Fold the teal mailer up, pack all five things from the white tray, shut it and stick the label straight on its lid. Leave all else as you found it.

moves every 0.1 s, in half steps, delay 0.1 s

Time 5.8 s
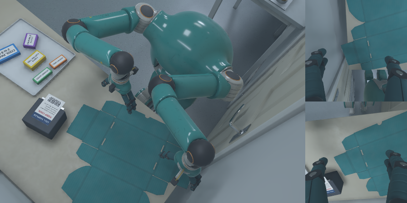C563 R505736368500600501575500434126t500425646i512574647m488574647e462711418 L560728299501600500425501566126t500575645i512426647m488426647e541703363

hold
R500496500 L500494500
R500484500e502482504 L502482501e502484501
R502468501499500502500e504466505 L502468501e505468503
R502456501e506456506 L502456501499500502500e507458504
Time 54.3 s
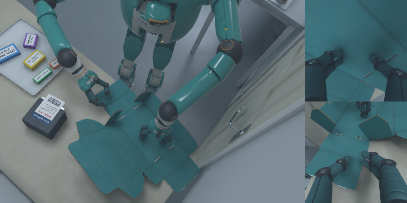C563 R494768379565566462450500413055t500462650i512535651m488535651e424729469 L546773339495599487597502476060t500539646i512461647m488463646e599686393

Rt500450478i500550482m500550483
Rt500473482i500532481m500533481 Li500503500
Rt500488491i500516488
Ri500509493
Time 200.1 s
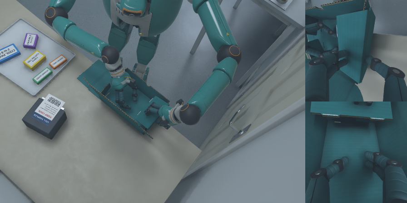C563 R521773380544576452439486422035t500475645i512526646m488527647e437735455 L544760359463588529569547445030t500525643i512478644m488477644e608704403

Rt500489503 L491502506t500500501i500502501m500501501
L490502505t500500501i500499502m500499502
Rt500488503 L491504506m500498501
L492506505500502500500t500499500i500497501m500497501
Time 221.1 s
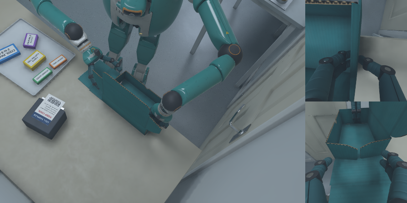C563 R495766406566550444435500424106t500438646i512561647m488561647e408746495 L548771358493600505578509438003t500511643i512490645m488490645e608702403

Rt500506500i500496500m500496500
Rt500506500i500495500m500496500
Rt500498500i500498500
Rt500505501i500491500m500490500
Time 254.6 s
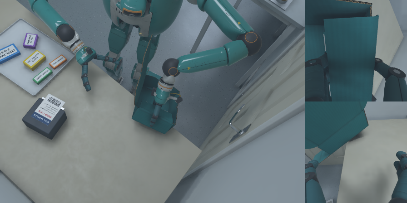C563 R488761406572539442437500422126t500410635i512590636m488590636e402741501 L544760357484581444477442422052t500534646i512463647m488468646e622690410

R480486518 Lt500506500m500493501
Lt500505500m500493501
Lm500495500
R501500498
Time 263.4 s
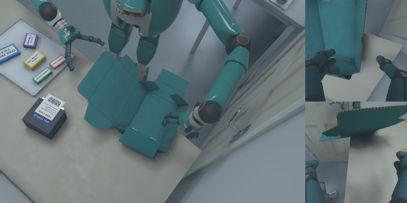C563 R472753422572539442437500422126t500410635i512590636m488590636e392730520 L566749343481598509588521457092t500555645i512446646m488446647e610689404

hold
L500514500501500503500t500492500i500505500m500505500
L497528501501500505500
L497536501503500507500i500505500m500505500
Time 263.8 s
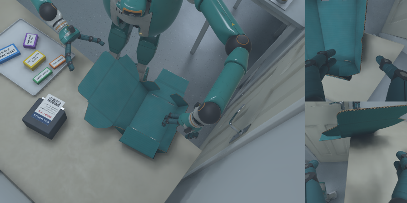C563 R472753422572539442437500422126t500410635i512590636m488590636e392730520 L565752343480597510587523457084t500550645i512449646m488449647e610691404

L497534501503500507500t500499500i500505500m500505500e498512499
L496532502504500505500i500505500m500505500
L496530502502500504500t500501500i500505500m500505500
L497528501501500503500t500498500i500505500m500505500
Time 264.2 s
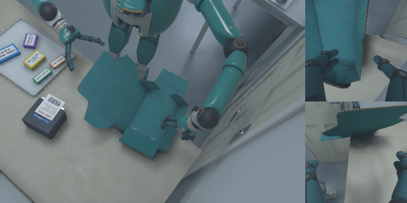C563 R472753422572539442437500422126t500410635i512590636m488590636e392729520 L565759343476596512586527457078t500549645i512454646m488454646e610695404

L498522499t500497500i500505500m500505500
L499520502501500503500t500496500i500505500m500505500
L499520502t500496500i500505500m500505500
L497520501i500505500m500505500
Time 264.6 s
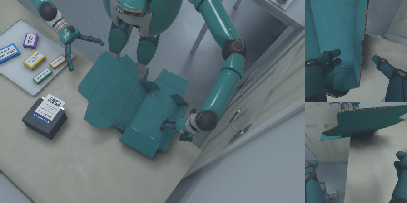C563 R472753422572539442437500422126t500410635i512590636m488590636e392730520 L564764344474596513586529457069t500545645i512460646m488460646e610697404

L497520501t500495500i500505500m500505500
L499514502t500495500i500505500m500505500
Lt500495500i500505500m500505500
Lt500495500i500505500m500505500
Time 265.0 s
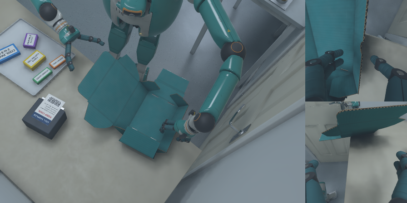C563 R472753422572539442437500422126t500410635i512590636m488590636e392730520 L564767344474596513586529457058t500540645i512465646m488465647e609699404

Lt500495500i500505500m500505500
Lt500495500i500505500m500505500
Lt500495500i500505500m500505500
Lt500495500i500505500m500505500
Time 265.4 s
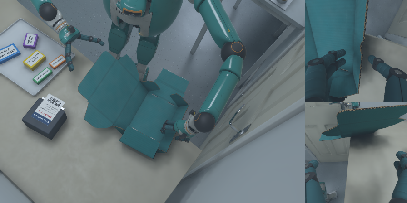C563 R472753422572539442437500422126t500410635i512590636m488590636e392730520 L564767344474596513586529457047t500534645i512471647m488470647e609699404

Lt500495500i500505500m500505500
Lt500495500i500505500m500505500
Lt500495500i500505500m500505500
Lt500495500i500505500m500505500
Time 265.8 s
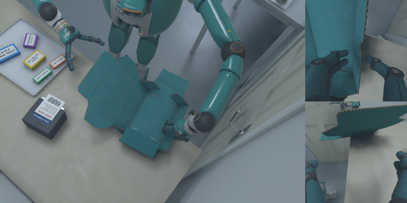C563 R472753422572539442437500422126t500410635i512590636m488590636e392730520 L564766344474596513586529457036t500529646i512476646m488476647e609699404

Lt500495500i500505500m500505500
Lt500495500i500505500m500505500
Lt500495500i500505500m500505500
Lt500495500i500505500m500505500
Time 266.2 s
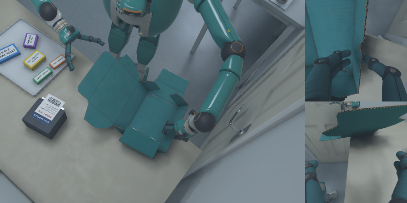C563 R472753422572539442437500422126t500410635i512590636m488590636e392730520 L564766344474596513586529457024t500523645i512482646m488482647e609699404

Lt500495500i500505500m500505500
Lt500495500i500505500m500505500
Lt500495500i500505500m500505500
Lt500495500i500505500m500505500
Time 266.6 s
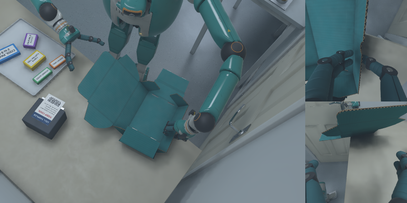C563 R472753422572539442437500422126t500410635i512590636m488590636e392730520 L564766344474596513586529457013t500517645i512487647m488487647e609699404

Lt500495500i500505500m500505500
Lt500495500i500505500m500505500
Lt500495500i500505500m500505500
Lt500495500i500505500m500505500
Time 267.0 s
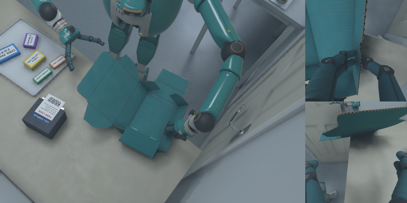C563 R472753422572539442437500422126t500410635i512590636m488590636e392730520 L564766344474596513586529457002t500512646i512492647m488492647e609699404

Lt500496499i500503499m500503499
Lt500488494i500509495m500509495
Lt500480489i500515492m500515492
Lt500478487i500517491m500517491
Li500517491
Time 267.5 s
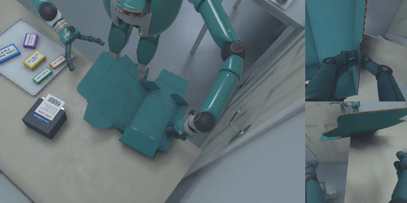C563 R472753422572539442437500422126t500410635i512590636m488590636e392730520 L564766344474596513586529457000t500509645i512494646m488494646e609699404

L498500496502492501500t500479488
L495500490502480501500
L494500491500472500500
L498500499500468500500
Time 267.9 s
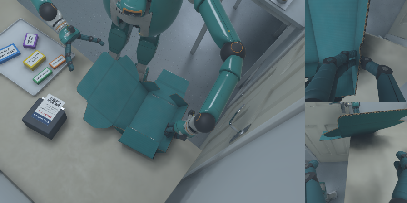C563 R472753422572539442437500422126t500410635i512590636m488590636e392730520 L563766342472595511589530466000t500509645i512495646m488494646e610699404

L502500508500468500500
L503500511500468500500
L501500514500468500500e529482513
L498500522500468500500i500515493m500518491
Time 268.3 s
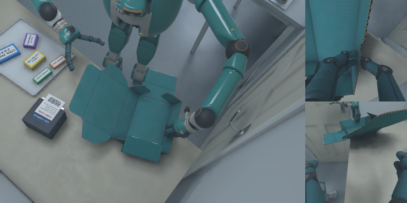C563 R472753422572539443437500422126t500410635i512590636m488590636e392730520 L563767344471596503595530489000t500509645i512495646m488494646e616696407

L499498528500470500500
L500500531501470498500
L498500529500468500500
L496500530502468501500
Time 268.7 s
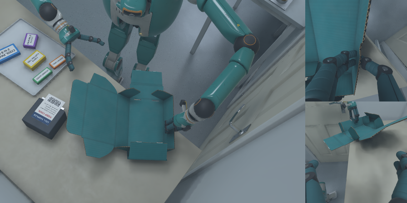C563 R472753422572539442437500422126t500410635i512590636m488590636e392730520 L563766350471596496595529511000t500509645i512495646m488494646e624693411

L494500534502470501500
L490500539500470500500
L490500543501470498500
L488500542501470498500
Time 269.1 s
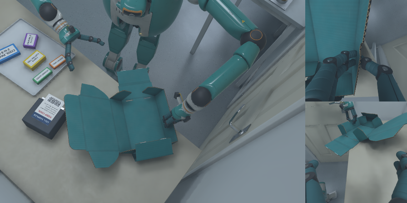C563 R472753422572539443437500422126t500410635i512590636m488590636e392730519 L561766358472596490590529533000t500509645i512495646m488494646e629690415

L487500541500472500500
L488500542502472501500
L486500543502472501500
L484500542500476500500
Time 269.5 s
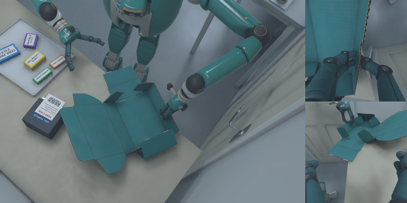C563 R472753422572539443437500422126t500410635i512590636m488590636e392730519 L558766367475596484581529551000t500509645i512495646m488494646e631687418

L480502540500478500500
L480502540503478499500
L480500540503480499500e493492496
L482500538500482500500
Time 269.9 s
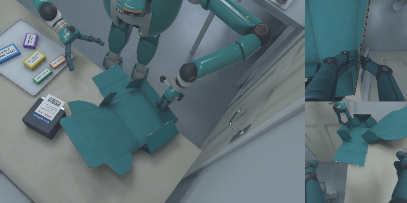C563 R472753422572539442437500422126t500410635i512590636m488590636e392729520 L554766376478596480571529564000t500509645i512495646m488494646e631686417

L483500536500484500500
L485502533501486498500
L486500527500490500500
L486500527500490500500
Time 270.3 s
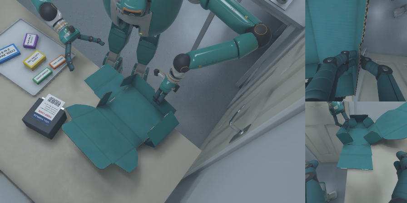C563 R472753422572539443437500422126t500410635i512590636m488590636e392730520 L550766383481596478563529572000t500509645i512495646m488494646e630687416

L489500522502492501500
L494500510
hold
hold
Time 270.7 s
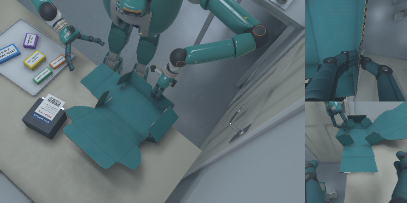C563 R472753422572539442437500422126t500410635i512590636m488590636e392729520 L549766387481596477560530575000t500509645i512495646m488494646e629687416

hold
R496512491503490507500t500491493i500509495m500509495 L495500511
R495522481507480511500t500488490i500512492m500513492 L492500525501498498500
R496524476509478512500 L488502530501496498500
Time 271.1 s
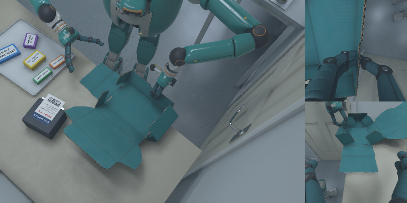C563 R472755420574544449443499417126t500403631i512597633m488597633e393730515 L548766390482596477559529575000t500509645i512495646m488495646e629688415

R496524476509478512500 L488500528
R495524478508478514500 L494500517i500517491
R495522481507480511500 L499500506500500500500
R498514487505488508500
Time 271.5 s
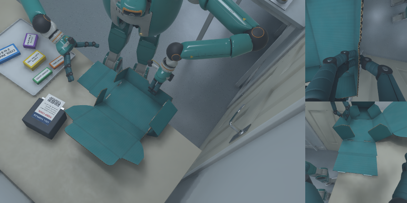C563 R471761415577553464458500409126t500398626i512602629m488602629e395731504 L546766393482596477558529576000t500509645i512494646m488495646e628688415

hold
hold
hold
hold
Lt500484492i500513494m500512494
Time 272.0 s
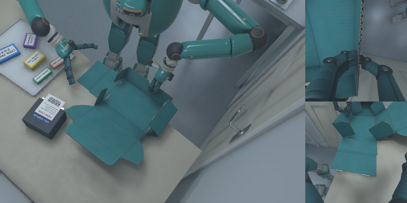C563 R471762415577554466459500409126t500398626i512602629m488602629e396731503 L546766393482596477558529576000t500510645i512494646m488495646e628688415

Lt500494497i500505498m500504498
Lt500501500i500499500m500499500
Lt500502500i500498500m500498500
Lt500503500i500497500m500497500
Lt500504500i500496500m500496500
Lt500513500i500486500m500486500
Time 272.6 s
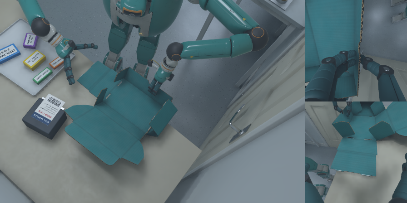C563 R471761415577554466459500409126t500398626i512602629m488602629e396731503 L546766393482596477558529576005t500513645i512491647m488492646e628688415

Lt500520500i500481500m500480500
Lt500524500i500476500m500478501
Lt500516500i500480500m500480500
Lm500487500
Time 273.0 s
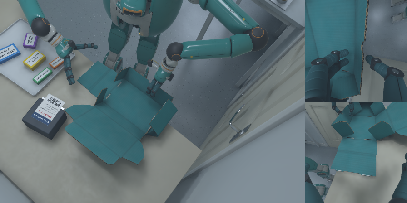C563 R471761415577554466459500409126t500398626i512602629m488602629e395731503 L546766393482596477558529576050t500536646i512469647m488470647e628688415

hold
hold
hold
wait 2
L500496500
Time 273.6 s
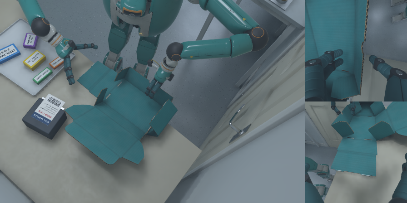C563 R471761415577554466459500409126t500398626i512602629m488602629e395731503 L546766393482596477558529576059t500538646i512463647m488463646e628688415

L502478504
R502502497 L506456506
R513516480 L506446506
R527532460 L502446504499506497500
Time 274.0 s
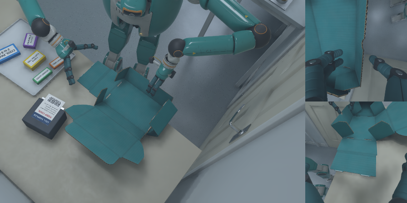C563 R472763413577554466459500409126t500398626i512602629m488602629e397732501 L547758395482596477558529576059t500538645i512463647m488463646e629684417

R535540451 L495460492500518493500
R531538453 L482474480501530491500
R518524474 L472486469500542488500
R505506491 L467492461498550485500
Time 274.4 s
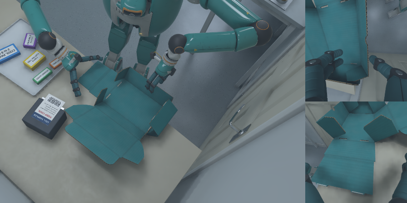C563 R478770404577554466460500409126t500398626i512602629m488602629e403738492 L544752391484597481575525561059t500538645i512463647m488463646e626682414

L466494460499552483500e446498465
L466496460500554481500
R500500500 L464494459499554483500
L466496460498552485500
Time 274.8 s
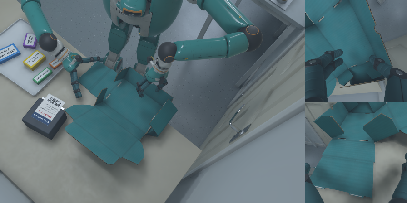C563 R478770404577554466459500409126t500398626i512602629m488602629e403738492 L536751382490598486596513526059t500538645i512463647m488463646e614682407

L468506464498550485500
L473524467498544485500
L482552475498528492500
L493578484499512497500
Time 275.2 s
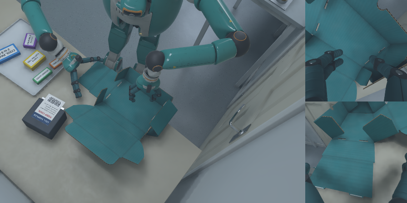C563 R478770404577554466459500409126t500398626i512602629m488602629e403738492 L531756375496599487600504495059t500538645i512463647m488463646e604686402

L499586490e488538493
L500580493
L500556496
L501530498
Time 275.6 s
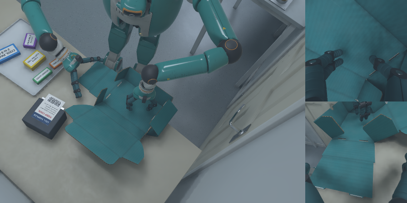C563 R478770404577554466459500409126t500398626i512602629m488602629e403738492 L531773373496599487600503493059t500538645i512463647m488463646e602694401

L502518501
L501518503
L501520503
hold
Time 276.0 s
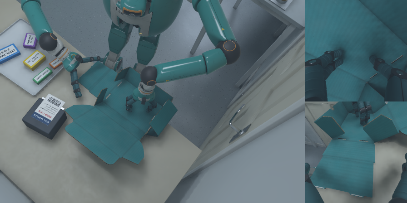C563 R478770404577554466459500409126t500398626i512602629m488602629e403738492 L530774373497599486600503493059t500539645i512463646m488463646e601695401

L502518501t500500501
hold
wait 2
R498498496 Li500498501
R499496495
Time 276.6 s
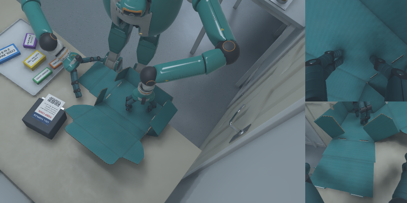C563 R478770404577554466459500409126t500398626i512602629m488602629e403738492 L530774373497599487600502493059t500539645i512463646m488463646e601695400

hold
R499498497 Lt500499502
hold
Li500497501
R506504487499498497500
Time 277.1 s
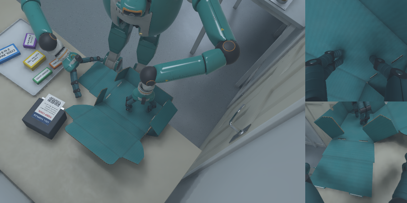C563 R478770404577554466459500409126t500398626i512602629m488602629e403738492 L530774373497599486600502493059t500539646i512463647m488463646e601695400

R516512470497494493500
R528516458496492491500
R533512457496494491500
R537508462496498491500e532514466
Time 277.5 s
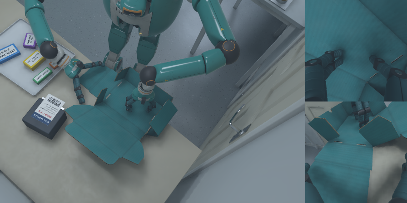C563 R483772397582549469464500407126t500398626i512602629m488602629e410743485 L530774373497599486600502493059t500539646i512463647m488463646e601695400

R541506467497500493500 Li500497500
R543502468498500496500 Lt500499500
R542500469498500496500
R537498485498500496500 Lt500499500i500497500
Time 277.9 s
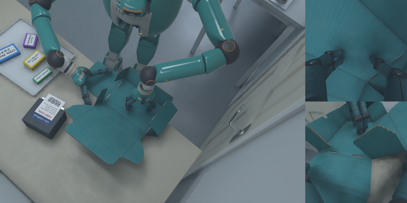C563 R493773390584544468464500407126t500398626i512602629m488602629e417745478 L530774373497599486600502493059t500539646i512462646m488463646e601695400

R531490510 Lt500500501
R529488525497502498500 Lt500500501
R529492529492504498500
R525496525489506498500
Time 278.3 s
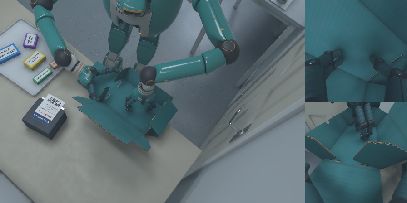C563 R499771394584541464462498408126t500398626i512603628m488602629e416747481 L530774373497599486600502493060t500539646i512461646m488463646e601695400

R521496515492508498500 Li500499501
R519494507495516497500 Lt500499500
R520492498496526495500
R520490494499532495500
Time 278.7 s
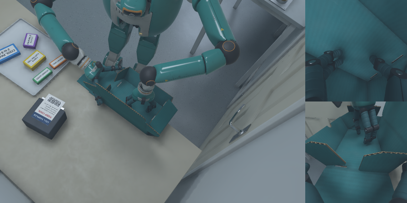C563 R503769396579538452450495414126t500398626i512603628m488603629e415748486 L530774373497599486600502493060t500539645i512461647m488463646e601695400

R515490495498524496500e500506507 Lt500499500
Li500500501
R502498497500502500500
Lt500499501
